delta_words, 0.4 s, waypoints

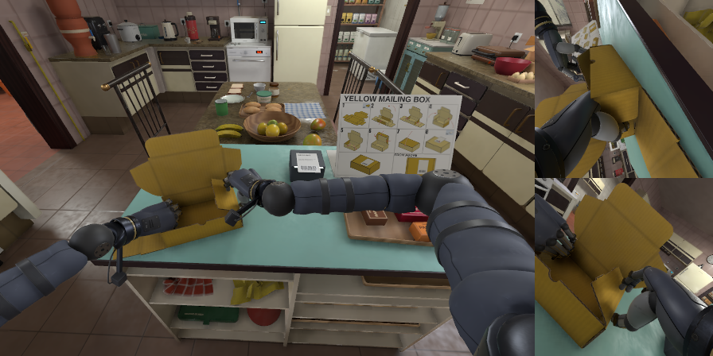R -95 457 473, -26 88 39, -55 -47 69, 49, tips 15 13 124, 24 75 125, 6 79 125, -10 40 66, -22 39 59. L -297 514 439, -20 57 79, -97 1 -25, 0, tips 12 -43 122, 16 -55 125, 4 -54 125, -12 -53 121, -28 -51 109. Base. Head -19 40. Camera 536, 0 64 77, 100 0 0

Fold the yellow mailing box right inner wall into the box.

R left 14 down 10 away 3 tipnear 11 ccw 19 tipright 16 open 1t501501500i501504500m500500500r500500500l500500499 L left 1 down 16 away 1 tipaway 1 tipleft 1t506475487i503518493m501507496r500501500l500500500 B500500500
